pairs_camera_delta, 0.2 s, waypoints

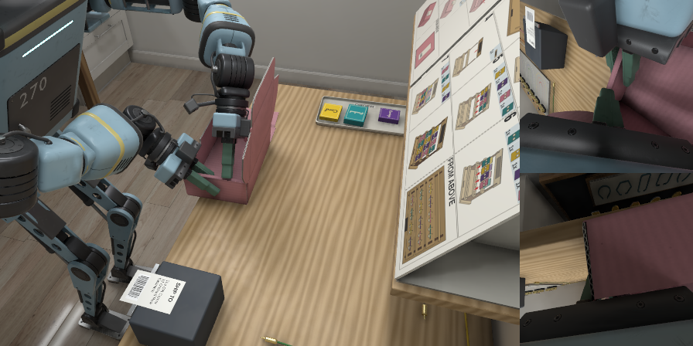R -97 29 912, 77 58 27, 25 -67 70, 14. L -68 -1 884, -7 99 9, 16 -8 98, 0. Base. Camera 682, -3 -73 -69

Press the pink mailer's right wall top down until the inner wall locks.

R: position x=+0 y=+1 z=+1 rotation rx=-0.4 ry=-0.6 rz=-0.2 | L: position x=-1 y=+13 z=+14 rotation rx=+1.8 ry=-0.3 rz=+0.5 | base forward=+0 left=+0 turn_left=+0.0
